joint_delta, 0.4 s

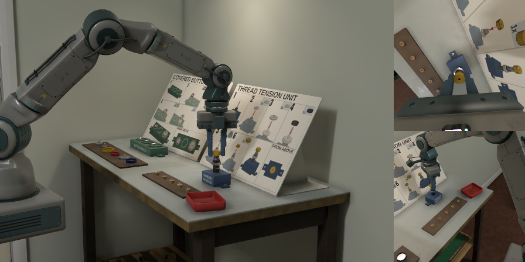R joints 40 40 29 82 -21 63 112, 606 -211 96, 1 0 -100, 88 -48 1, 26. Torso joints 424. Camera -390 -1490 469, 58 80 -19, 81 -59 0

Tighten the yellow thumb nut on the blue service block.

R429484384501584485940492
